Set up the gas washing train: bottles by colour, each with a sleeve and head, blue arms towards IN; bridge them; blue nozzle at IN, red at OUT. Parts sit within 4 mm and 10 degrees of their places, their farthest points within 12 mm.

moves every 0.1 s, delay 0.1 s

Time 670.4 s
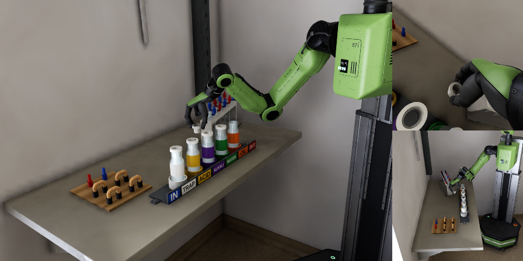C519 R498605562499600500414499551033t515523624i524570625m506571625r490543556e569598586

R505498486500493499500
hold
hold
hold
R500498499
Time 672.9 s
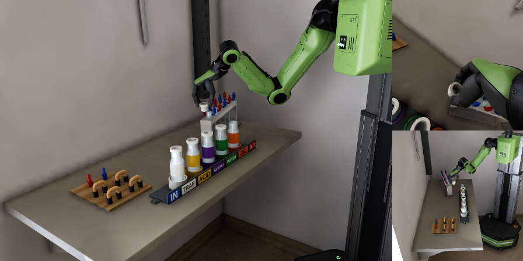C519 R506587580500600500419500558033t515523624i524570625m506571625r490543556e577582592

R500499500 B500500429
B500500434
B500500443
B500500455
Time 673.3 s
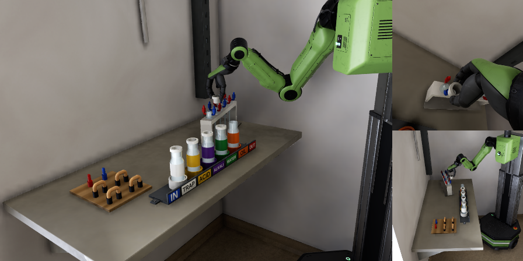C519 R519587606499600500432499573033t515523624i524570625m506571625r490543556e592582604

B500500471
R499500499 B500500488
hold
R499500499
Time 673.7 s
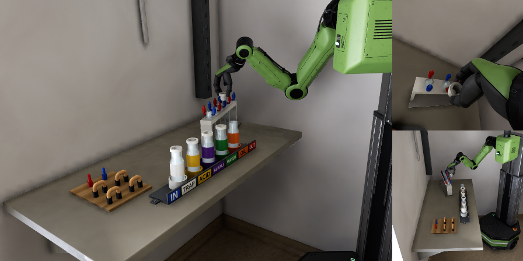C519 R525587615499600500438500578033t515523624i524570625m506571625r490543556e600582609

Rt501522494m501490498
hold
hold
R501502489500494500500
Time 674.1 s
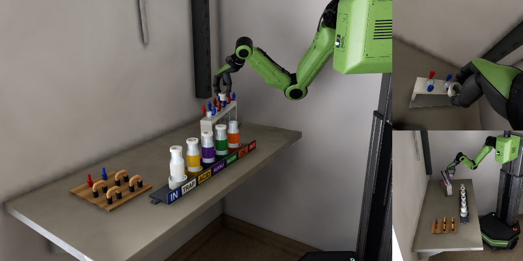C519 R525587614499600500437500578033t514523624i524570625m507572626r490543556e600582609

R503505478500488499500
R505507470500484499500
R505508467500483500500
R505508465500482500500t503522494m499489496
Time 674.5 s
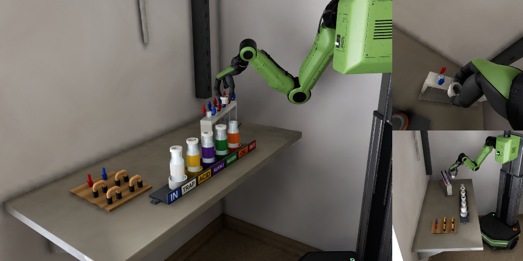C519 R527590604500600500423500563033t514523624i524570625m507572626r490543556e603587602

R505508465500482500500
R504508464500481500500
R504509464500481500500
R504509464500482500500
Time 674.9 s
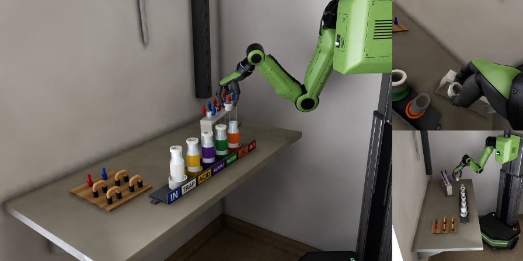C519 R529593591500600500410500543033t515523624i524570625m507571626r490543556e606591594

R504508465499483500500
R504507469499485500500
R503505476500488500500
R502503487t504522494
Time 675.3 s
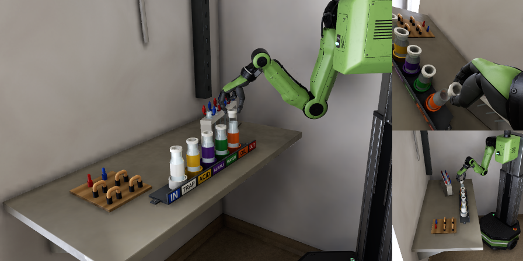C519 R531596578500600500402500521033t515523624i524570625m507571626r490543556e610594581

R501501495500498500500
R500500499
hold
R500501499t502525492i498486496m499489496
R500506500t502527492i498485496m499488496
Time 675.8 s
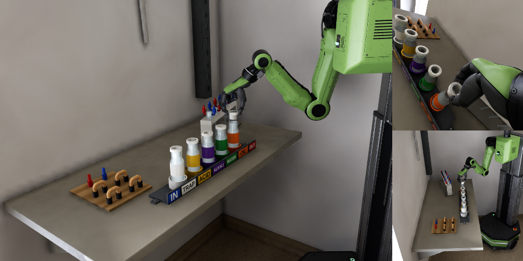C519 R532597576500600500401500517033t517523624i524570625m507571625r490543556e611595577

R500512501500500499500m499487496
R500514501
R500512500500499500500t502528491
R500511500m500488496
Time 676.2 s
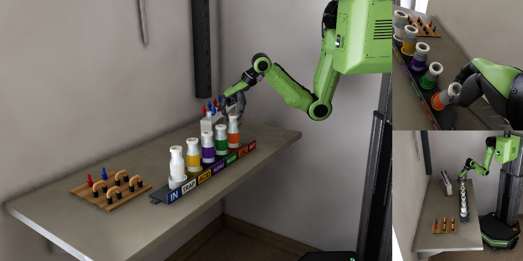C519 R532601576501600500401501517032t516523624i524570625m506570625r490543556e614595577

R500511500
R500511500
R500512500t503527492
R500509500
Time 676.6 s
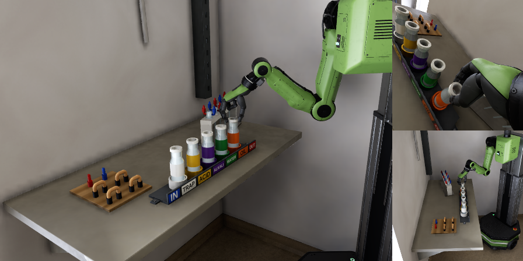C519 R532605576500600500401500516032t516523624i524570625m506571625r490543556e617596577

hold
hold
hold
R501502500t501514497i499493498m500494498
R501500500t500501500i500500501m500499500
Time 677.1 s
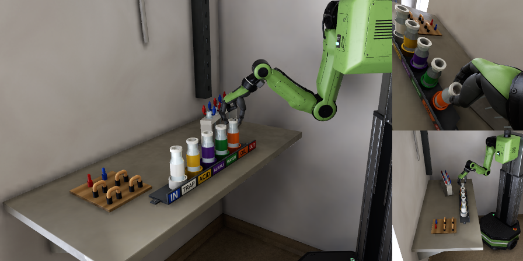C519 R532606576500600500401500516032t516523624i524570625m506570625r490543556e617596577

Rt500499500i500501500m500501500
Rt500498500i500502500m500502500
Rt500497500i500503500m500504500
R500500500t500494500i500506500m500506500r500499502
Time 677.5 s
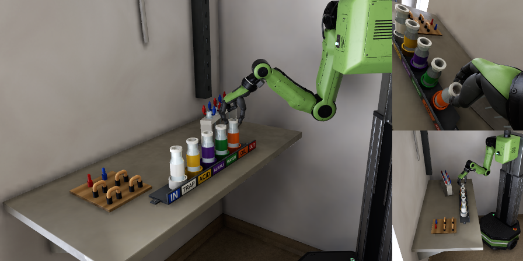C519 R532606576500600500401500516037t516521624i524572625m506573625r490543556e617596577

Rt500495500r500498506
Rt500498500i500503500m500502500r500498508
Rr500498506
R500493500r500499504
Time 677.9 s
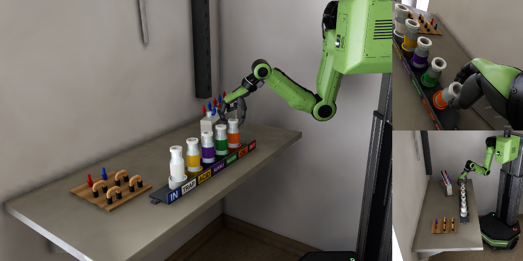C519 R532606576501600500401501516047t515516624i524578626m506578625r490541562e617596577

R500482500500501500500r500500503
R500476500t500497500i500503500m500503500
R500477500500501500500
R500484500m500502500
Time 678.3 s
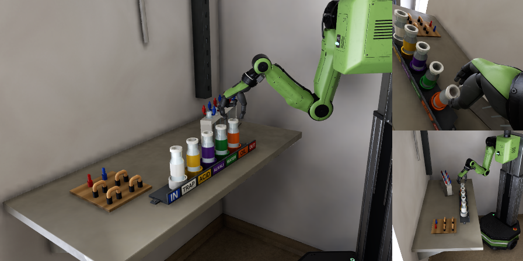C519 R532598576500600500402500517049t515515624i524579626m506579625r490540566e612595578

hold
hold
hold
B500500496
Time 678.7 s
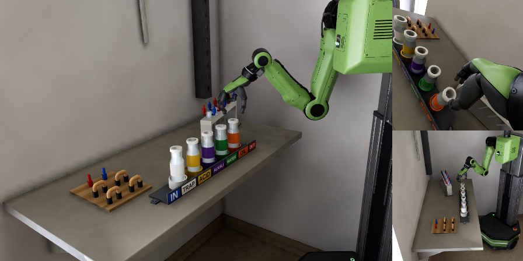C519 R532596576500600500402500518052t515513624i524580626m506580625r490540566e610595578

B500500486
B500500472
R501500501 B500500459
B500500447
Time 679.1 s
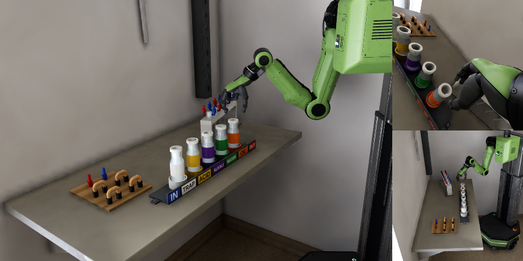C519 R536596584501600500403501525052t515513624i524580626m506580625r490540566e614595580

B500500437
B500500429
B500500425
B500500422
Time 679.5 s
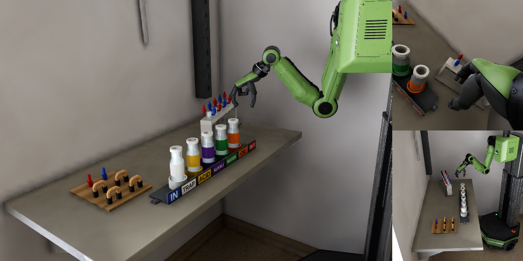C519 R547596601501600500409501541052t515513624i524580626m506580625r490540566e622595583

B500500422
B500500425
B500500430
B500500438
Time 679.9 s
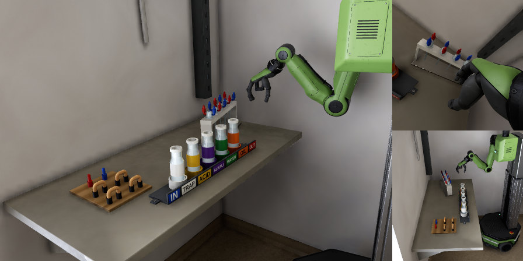C519 R569596622501600500422500562052t515513624i524580626m506580625r490540566e639595587

B500500448
B500500460
B500500472
B500500486
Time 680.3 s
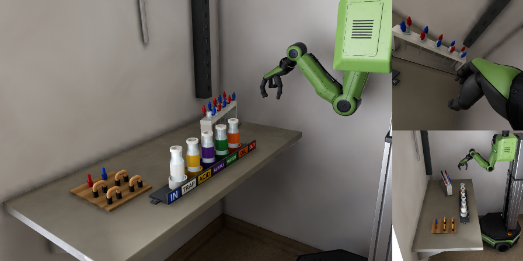C519 R581596630500600500429500571052t515513624i524580626m506580625r490540566e645595587

R499500500
hold
hold
hold
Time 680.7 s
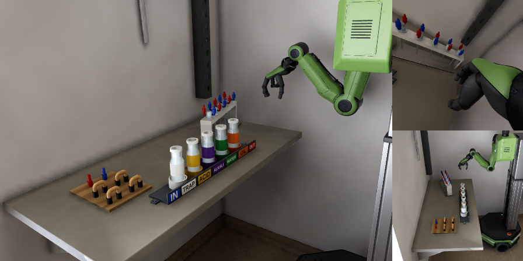C519 R582596631500600500430501572052t515513624i524580626m506580625r490540566e647595586

hold
R492498508
R483496517500501500500
R472494528
R466494535500501501500
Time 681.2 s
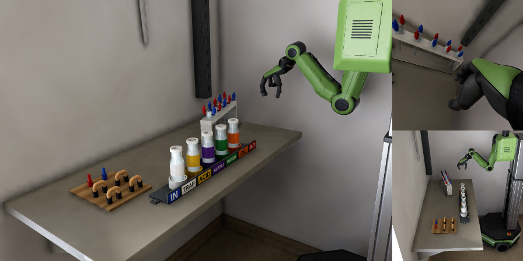C519 R579595634501600500431501572052t515513624i524580626m506580625r490540566e643594589

R463494538
R462495539
R462496539
R462498539
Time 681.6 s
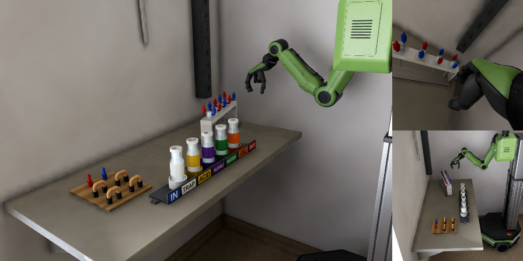C519 R561593651500600500432501573052t515513624i524580626m506580625r490540566e626585602

R462499539
R463499539
R465500536
R468501533
